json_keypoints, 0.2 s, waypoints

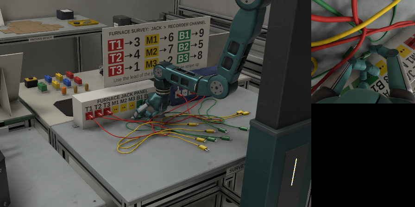R 479 168 7, 50 40 -77, 60 48 64, 38, tips 0 30 107, 22 13 153, -23 13 153. Base. Camera -835 1017 730, 75 -53 -39, -57 -82 3
{"arm": {"points": [419.5, 120.6, 99.4, 462.0, 154.5, -11.4, 496.9, 182.2, 25.6], "thumb": [0.0, 30.1, 106.8], "index": [22.3, 12.9, 152.6], "middle": [-22.5, 13.0, 153.1]}, "base": [0.0, 0.0, 0.000]}

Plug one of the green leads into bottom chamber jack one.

{"arm": {"points": [423.5, 121.1, 100.1, 464.9, 154.3, -11.8, 501.9, 183.7, 27.5], "thumb": [0.0, 29.5, 106.3], "index": [22.3, 12.5, 153.1], "middle": [-27.3, 15.9, 151.2]}}
